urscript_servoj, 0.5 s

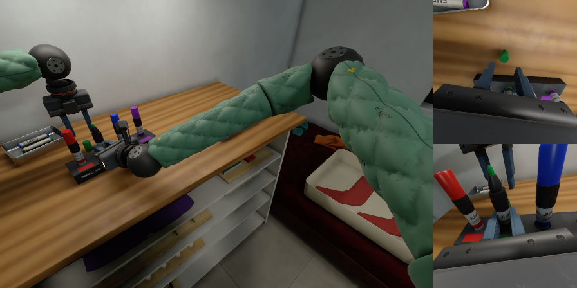R joints 100 7 -112 113 -8 -46 -67, 654 354 57, 53 83 -17, 84 -54 0, 21. L joints 110 68 -104 110 98 -91 -102, 705 430 85, 0 0 -100, 59 -81 0, 40. Torso joints 443. Base. Camera 149 4 437, 80 -1 -59, -1 -100 0
servoj([1.7498, 0.1292, -1.9631, 1.9708, -0.1480, -0.7983, -1.1654]) # right
rq_move(207) # right
servoj([1.9161, 1.1808, -1.8204, 1.9223, 1.7073, -1.5930, -1.7827]) # left
rq_move(162) # left
set_torso([0.443])
set_base([0.000, 0.000, 0.0000])

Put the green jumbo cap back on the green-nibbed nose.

servoj([1.7516, 0.1291, -1.9631, 1.9712, -0.1458, -0.7979, -1.1658]) # right
rq_move(254) # right
servoj([1.8988, 1.1844, -1.8466, 1.9159, 1.6874, -1.5569, -1.7629]) # left
set_base([0.000, 0.000, 0.0002])
